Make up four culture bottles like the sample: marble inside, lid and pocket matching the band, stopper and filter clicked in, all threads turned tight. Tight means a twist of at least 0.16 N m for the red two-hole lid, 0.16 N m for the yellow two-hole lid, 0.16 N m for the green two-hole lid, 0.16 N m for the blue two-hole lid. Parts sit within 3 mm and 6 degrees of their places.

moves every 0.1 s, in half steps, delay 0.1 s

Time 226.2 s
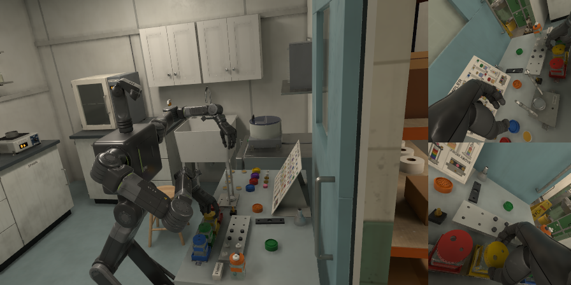C519 R473697558501600500586499450047t514517624i524578625m506579625r490543556l478542551e449653492 L504645647500600500441500580027t515474625i524433625m506432625r490460566l479461560e423603701

R500500500500544502500e551426541
R502500498500572502500e559408563
R502500498500586500500e547418569
R502500498500584500500e529444559
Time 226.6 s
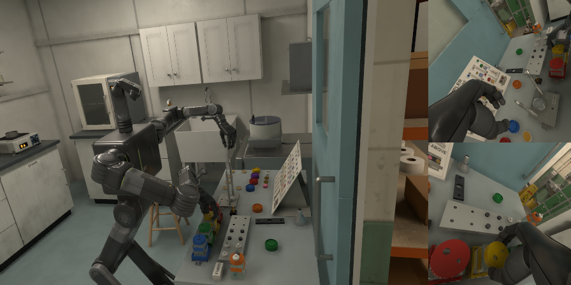C519 R473697558501600500568499427047t515517624i524578625m506579625r490543556l478542551e458640499 L504645647500600500441500580027t515474625i524433625m506432625r490460566l479461560e423603701

R500500498500568500500e515468542
R500500498502538500500
R500500498502514500500
hold
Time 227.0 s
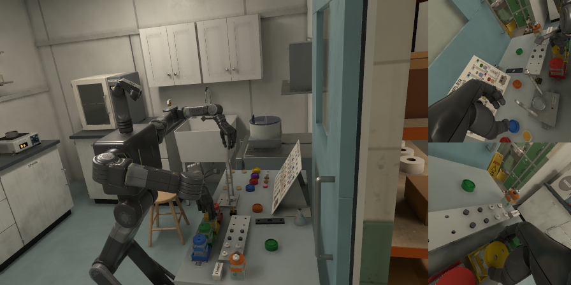C519 R473697558501600499529499404047t515517624i524578625m506579625r490543556l478542551e462632508 L504645647500600500441500580027t515474625i524433625m506432625r490460566l479461560e423603701

hold
R500500498500498502500t504528493i498485497m500486496
R500500498500496502500t501512499i499494500m500494499
R500500498500496500500t500499500i500501500m500501500
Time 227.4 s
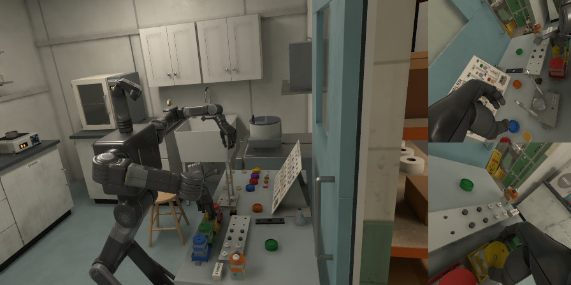C519 R473697558501600500528500404047t515517624i524578625m506579625r490543556l478542551e462633508 L504645647500600500441500580027t515474625i524433625m506432625r490460566l479461560e423603701

Ri500501500
R500500498500498500500t500499500i500502500m500502500
R500500498500494500500t500499500i500502500m500502500
R500498496500476500500t500496500i500504500m500504500
